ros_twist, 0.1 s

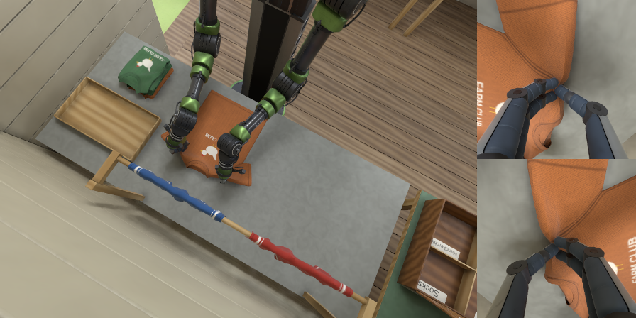R 612 -99 48, 4 0 -100, -95 31 -4, 0, tips 0 -6 145, 12 5 147, -12 4 146. L 613 143 48, 4 0 -100, 95 30 4, 0, tips 0 6 145, 12 -6 146, -12 -5 146. Base. Camera 781 250 1157, -23 -8 -97, -50 86 5

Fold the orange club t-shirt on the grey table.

right_twist: {linear: {x: 0.000, y: 0.000, z: 0.161}, angular: {x: 0.05, y: -0.31, z: 0.01}}
right_gripper: {position: 0.000}
right_thumb: {thumb_x: 0.000, thumb_y: 0.000, thumb_z: 0.000}
right_index: {index_x: 0.000, index_y: 0.000, index_z: 0.000}
right_middle: {middle_x: 0.000, middle_y: 0.000, middle_z: 0.000}
left_twist: {linear: {x: -0.003, y: -0.005, z: 0.158}, angular: {x: -0.06, y: -0.26, z: -0.14}}
left_gripper: {position: 0.000}
left_thumb: {thumb_x: 0.000, thumb_y: 0.000, thumb_z: 0.000}
left_index: {index_x: 0.000, index_y: 0.000, index_z: 0.000}
left_middle: {middle_x: 0.000, middle_y: 0.000, middle_z: 0.000}
cmd_vel: {linear: {x: 0.000, y: 0.000}, angular: {z: 0.00}}
